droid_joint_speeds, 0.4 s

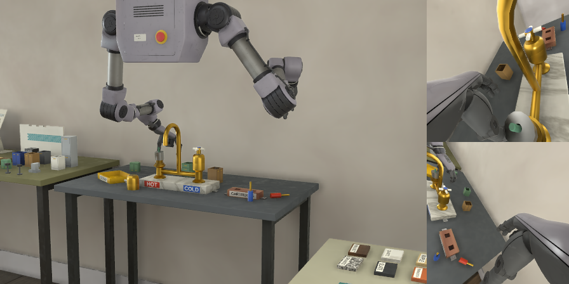R joints -8 38 133 45 -79 -4, 410 -304 358, 0 0 -100, 85 53 0, 96, tips 15 -12 123, 26 105 124, 5 106 125, -16 106 122, -40 102 103. L joints 4 13 89 40 -67 -49, 471 281 145, 0 0 -100, -72 69 0, 72, tips 11 -6 124, 25 -93 125, 5 -93 125, -11 -40 66, -27 -38 59. Torso joints 713. Base. Camera -1658 -1075 561, 88 46 -14, 46 -89 0

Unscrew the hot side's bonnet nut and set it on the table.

[0.01, -0.02, 0.00, -0.01, -0.01, -0.01, 0.00, 0.000, 0.000, 0.000, 0.000, 0.000, 0.000, 0.000, 0.000, 0.000, 0.000, 0.000, 0.000, 0.000, 0.000, 0.000, -0.27, 0.19, 0.30, 0.18, -0.02, -0.02, 0.17, 0.006, 0.008, -0.001, 0.000, 0.000, 0.000, 0.000, 0.000, 0.000, 0.000, 0.000, 0.000, 0.000, 0.000, 0.000, 0.000, 0.000, 0.000, 0.000]
